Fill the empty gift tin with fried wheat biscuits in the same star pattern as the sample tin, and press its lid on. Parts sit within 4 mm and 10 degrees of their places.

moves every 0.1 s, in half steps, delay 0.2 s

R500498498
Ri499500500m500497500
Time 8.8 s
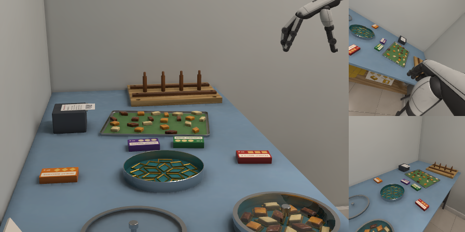C517 R623563659500600500401500516136t521485675i530648677m506649678r482650673l460647646e679472562

Ri497500500m500473498r500485502l500497502
Ri494500500m501438479r501441491l502469509
Ri493500499m502423446r502416458l509424494
Rm503444439r503429424l511414454
Rm502476456r501467434l507445436
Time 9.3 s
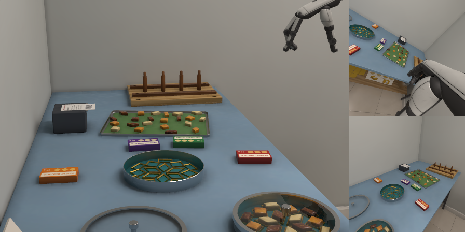C517 R623563659500600500401500516111t521484675i524647677m507585655r483589661l464609655e678472562

Rm501495483r501494465l501486451
Rm500499491l500502478
Rm500500494r501500498l501501492
Rr501501498 B502498502
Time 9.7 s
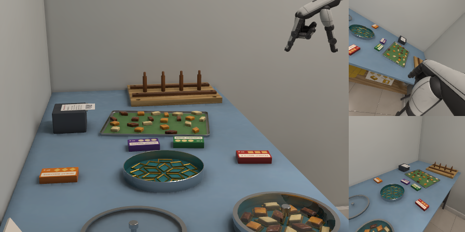C517 R623563659500600500401500516097t521484675i522643678m509562611r485556596l469555591e678472562

Rl501500498 B508491507
B517483514
Rl500500499 B525474520
B532467526
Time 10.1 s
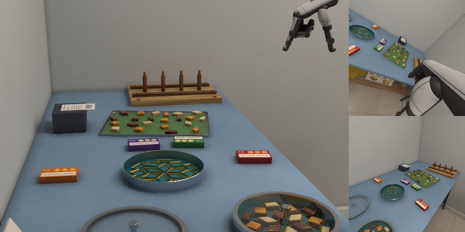C517 R617563661499600500401499514097t521484675i522643678m509562606r486557594l470555585e675472565

B538461531
B543457535
B546455538
R500500498 B546455539
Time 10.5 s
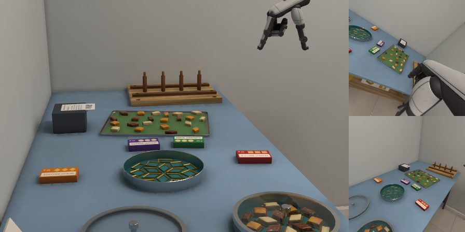C517 R592563671500600500400500505097t521484675i522643678m509562606r486557594l470555585e658472581

B546454539
B544456537
B541459533
B536464530
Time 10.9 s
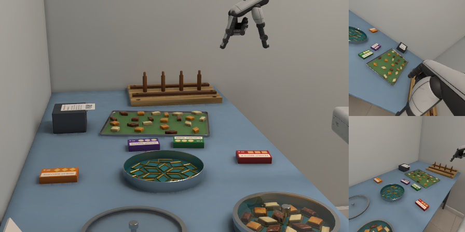C517 R559564680500600500400500493097t521484675i522643678m509562606r486557594l470555585e635472598

B529470525
B521478518
B514486512
B506494505
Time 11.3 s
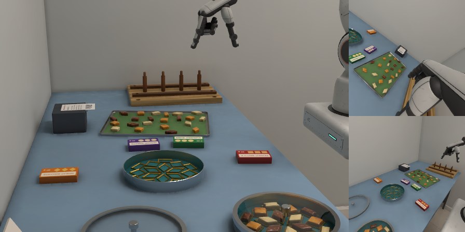C517 R536564684500600500401500486097t521484675i522643678m509562606r486557594l470555585e619472607

hold
hold
hold
hold
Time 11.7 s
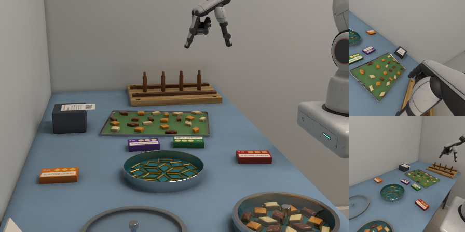C517 R534563684500600500401500485097t521484675i522643678m509562606r486557594l470555585e617472608

hold
hold
R496504491500490500500t500503501i499499500
R492512481500480500500t500508501i500494500
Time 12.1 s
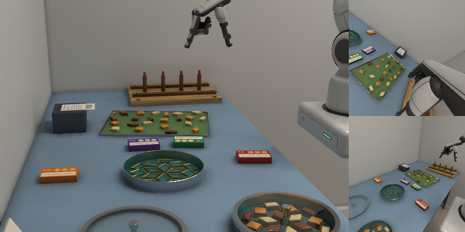C517 R534564684500600500401500485097t521484675i522643678m509562606r486557594l470555585e617472608

R483526469500476500500t500511501i500491500
R479532460500474500500t500512500i500491499
R475538452500472500500t500512500i500491499
R475536452500472500500t500513500i500489500
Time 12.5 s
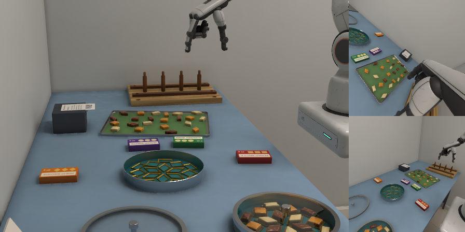C517 R531568679500600500404500471083t522494677i522634679m509562606r486557594l470555585e615473610

R475538452498474500500t500513500i500488500
R475538452498474500500t500512500i500488500
R473538453498474500500t500511500i500488495
R476538454500472500500t500510498i500488488
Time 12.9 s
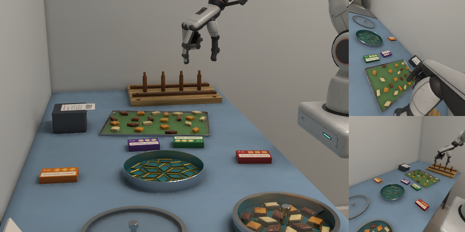C517 R525577668500600500414500450057t522512676i522618678m509562606r486557594l470555585e609476612

R476536454500472500500t500510492i502488480
R479534458500474500500t500510485i502489484
R485524468498476500500t501507485i502490491
R491514479498478500500t500503492i500497498
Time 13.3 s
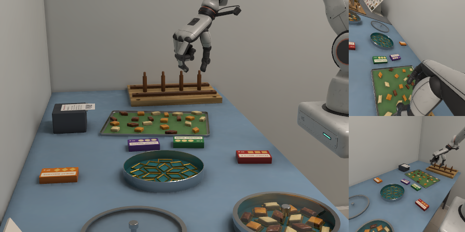C517 R519585659501600501426501433034t522526669i523601659m509562606r486557594l470555585e602479614

R496504493498486502500t501506492i500497500
R499500496
R502498498500500500500t501503495
Rt501502498
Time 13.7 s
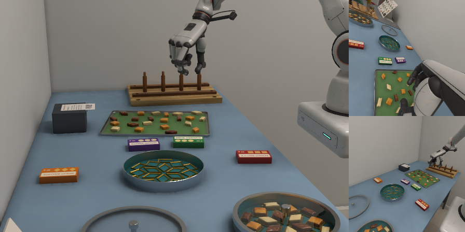C517 R518588656500600500434500425026t523532658i524596657m509562606r486557594l470555585e600481616

hold
Rt500502500i500499499
Rt500504499i500496498m500500498r500500499l500500498
R503496497t500503500i500499499m500501500r499500500l501500500
Ri500498500m500501500l501500500
Ri500501501m500500501r500500501l500500501
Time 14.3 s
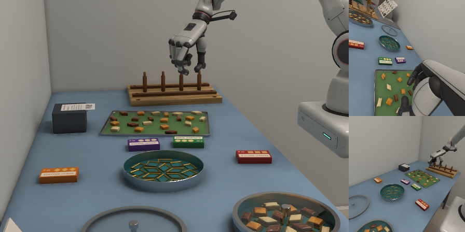C517 R518588656500600500433500425020t524537654i524594656m509561605r486557593l470555584e600481615

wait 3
R502500498
R502510498e500512500
R502524498e500526500
R502536500e500538500
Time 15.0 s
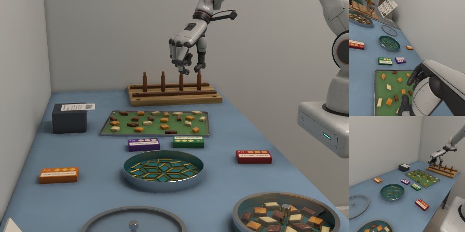C517 R518588656500600500433500425019t524538654i524595657m509562605r486557594l469555585e600481615

R502544500e498542502
R502548500e498542502
R502544498e498542500
R502538498e500540500
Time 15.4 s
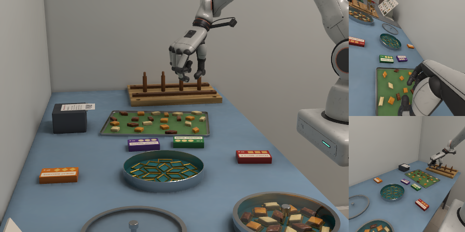C517 R518597656500600500433500425019t524538654i524595657m509562605r486557594l469555585e599490616

R502538498e500540500
R502536498e502540500
R502542498e500542500
R502540500e500540500
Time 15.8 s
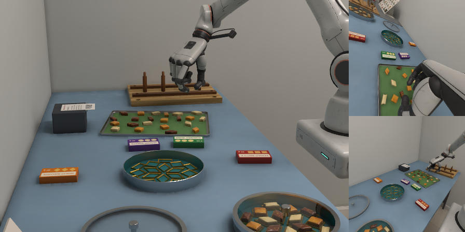C517 R518606656500600500433500425019t524538654i524595657m509562605r486557594l469555585e600499616

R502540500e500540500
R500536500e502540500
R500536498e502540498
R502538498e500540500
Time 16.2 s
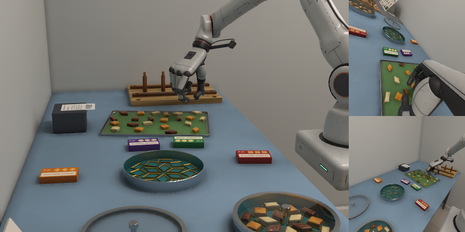C517 R518615656500600500433500425019t524538654i524595657m509562605r486557594l469555585e599508616

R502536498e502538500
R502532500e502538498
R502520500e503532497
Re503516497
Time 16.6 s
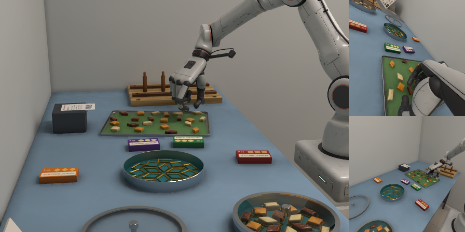C517 R518623656500600500433500425019t524538654i524595657m509562605r486557594l469555585e600516616

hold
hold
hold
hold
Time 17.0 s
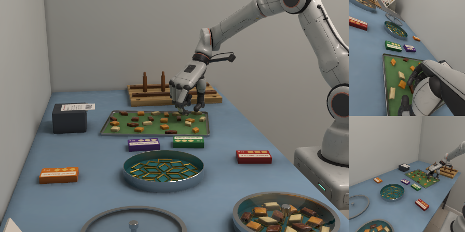C517 R518625656500600500433500425019t524538654i524595657m509562605r486557594l469555585e600518615

R504500507t501502501i500499500
R509500521500502500500t500502500i500497499m500500499r500500499l501500499
R516502535i500499500m500501500r499500500l501500500
R522502546500502500500t500502499i500498499m500500499r500500499l501500499
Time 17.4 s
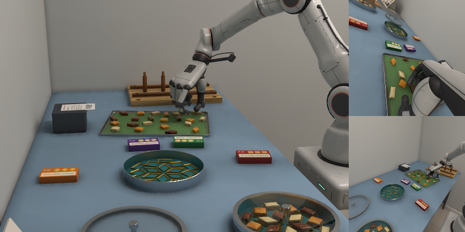C517 R519625658500600500433500426017t524539655i524594657m509562605r486557594l470555585e600519616

R524502552500502500500t500501500i500500501m500500501r500500501l500500501
R521502551500502500500t500500501i499500500l501500500
R516506537500502500500i500501500l500500501
R511504522t500499500
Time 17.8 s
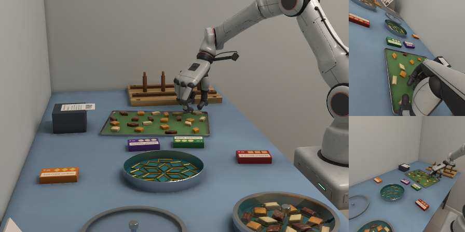C517 R523626668500600500432500427015t524541654i524593657m509561605r486557594l470555585e600521620

R506502507
Ri500499500l500500499
hold
hold
R500504498502502500500
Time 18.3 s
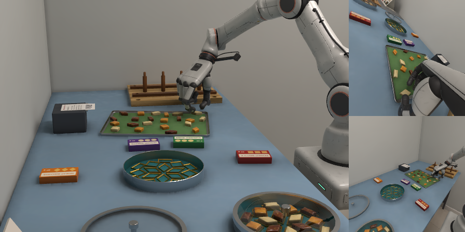C517 R525627672500600500432500427017t524540655i524593656m509562605r486557594l469555585e600523624

R500510498502504498500t500503500i500497500l501500500
R502512498t500505500i500495500
R502510498500502500500
R499504496t501500500i500499500
R497500495t500500499i500498499m500500499r500500498l500500499
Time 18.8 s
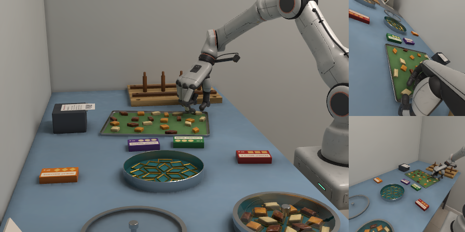C517 R525629672501600500430501428012t524543654i525590657m509561605r486557594l470555585e600524624

R499502496t500499500i500497500m500501500r500500499l500500501
R502504498t500503500i501495500l500500501
Rt500504501i500495500m500500501l500500501
Ri501495500
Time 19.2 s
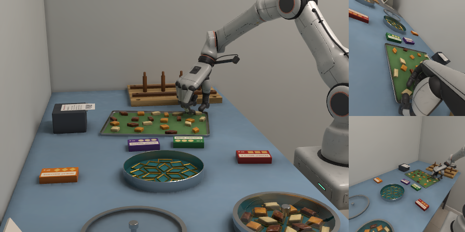C517 R524630672501600500430501429010t524544654i525588657m509562605r486557593l470555585e600524624

Rt500503500i501495500
Rt500499499i500499499
Rt500502498i500497498m500500497r500500498l501501497
Rm500499495r500500496l501501496
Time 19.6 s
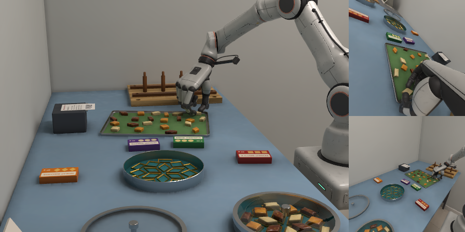C517 R524630672501600500430501429005t524547655i526584657m509561605r486557593l469555585e600524624

Rt501504499i501496499r500500496
R502488498m500500495r500500496l501501496
R499474496m500500495r500500496
R498456492500504500500r500501496l501501497
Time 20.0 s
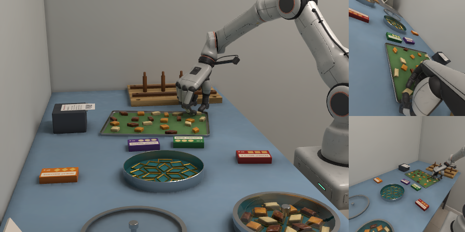C517 R524630672501600500430501429005t524546654i525584657m509561601r486557590l470556581e600524624

R496442482500506500500m500500496r500501496l500501497
R492434461500506500500
R484434438500504500500t500505498m500501497r499501497l500501497
R480452418500504500500
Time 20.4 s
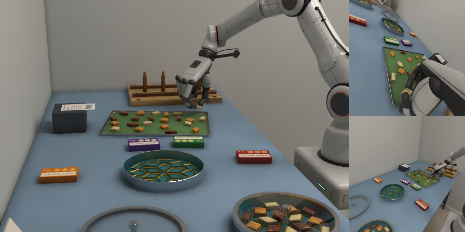C517 R523620669501600500428501431005t525546655i526583657m509561595r486558585l470558577e603518618

R475470403500506500500m500502498r499502498
R474486397500506500500
R473492393500506500500
R473498393
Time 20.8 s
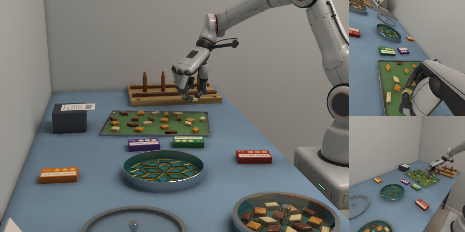C517 R519612654501600500425501433006t524546655i526584657m509562593r486559582l469559575e606513608

R474498397498506502500
R473498395498506502500
R474498397498506502500
R474500397498506500500
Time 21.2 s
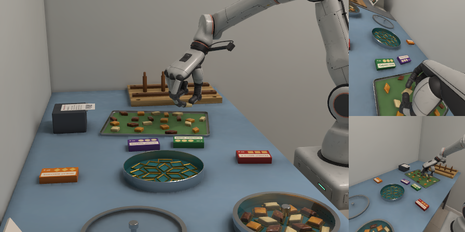C517 R512611628501600501422502437006t524546655i526584657m509563592r486559582l469559575e611507595

R473498395
R473498393500504502500
R473498395500506502500
R474498397498506502500
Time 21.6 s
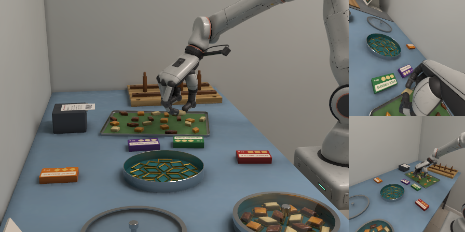C517 R507611608502600500420502440006t524546655i526584657m509563592r486559582l469559575e613506589

R474498397498506502500
R473498395498506502500
R474498397498506502500
R472498398499506504500
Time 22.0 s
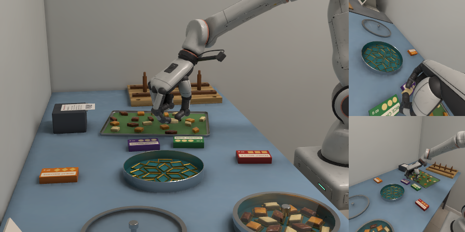C517 R500611583502600501417502444006t524546655i526584657m509563592r486559582l469559575e615505582

R471500396
R474506397498504502500
R473516402498506502500
R475532413498506502500
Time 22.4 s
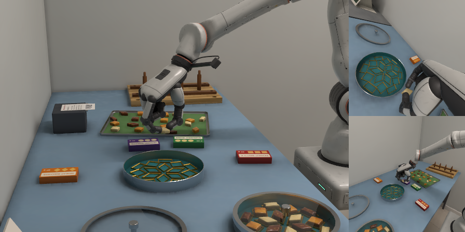C517 R494611560501600501415502447006t524546655i526584657m509563592r486559582l469559575e612505578

R480548427498506502500t502504499r500501499
R487558452498506502500
R494556475498506502500
R498540492498506502500
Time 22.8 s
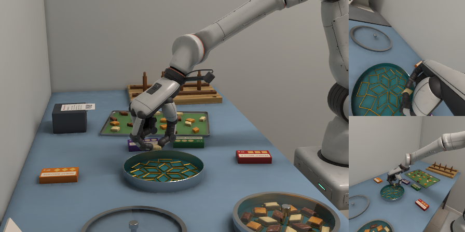C517 R489618544502600501413502450006t524546655i526584657m509563592r486560582l469559574e606507575

R500524500
R500510502498502502500
hold
hold
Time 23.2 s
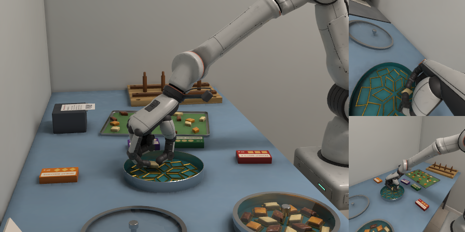C517 R488627540501600500411501454006t526546655i526584657m509563592r486560581l469559574e602509573

hold
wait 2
R501500504
hold
hold
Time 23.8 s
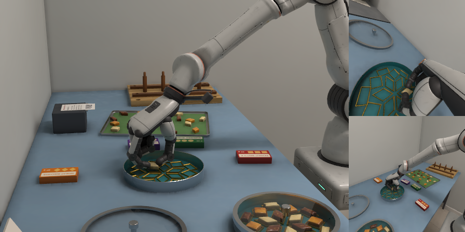C517 R488628541500600500411500454006t526546655i526584657m509563592r486560581l469559574e601509573

hold
R503502497500498500500t500502499i500498499
R505508495500494500500t500501500i500499500
Rt500499500i500501500
Rt500498500i500502500
